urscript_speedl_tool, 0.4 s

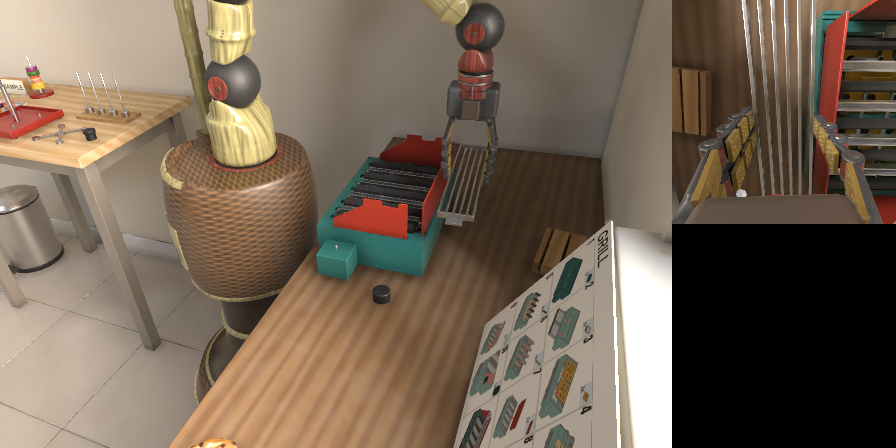R 238 486 904, 0 100 0, -94 0 33, 65. Base. Camera 1458, -3 55 83, 100 6 0

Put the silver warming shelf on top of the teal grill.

speedl(in_tool([-0.054, 0.166, -0.044, 0.00, 0.00, 0.08]), a=5)
rq_move(147)
set_base([0.000, 0.000, 0.000])
